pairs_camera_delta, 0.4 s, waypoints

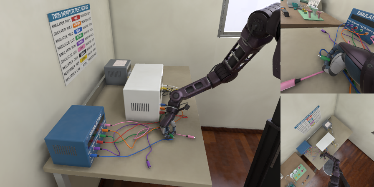R 149 214 947, 25 96 11, -87 27 -41, 0, tips 15 30 89, 16 48 91, 5 37 57, -8 34 51, -18 33 46. Base. Camera 666, -4 -87 -49

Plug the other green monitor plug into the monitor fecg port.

position x=+19 y=-17 z=-33 rotation rx=+0.0 ry=+0.0 rz=-0.1 grip=+1 thumb thumb_x=+3 thumb_y=+18 thumb_z=-10 index index_x=+3 index_y=-18 index_z=-11 middle middle_x=+0 middle_y=+0 middle_z=-3 ring ring_x=+0 ring_y=+0 ring_z=-3 little little_x=+0 little_y=+1 little_z=-2 | base forward=+0 left=+0 turn_left=+0.0
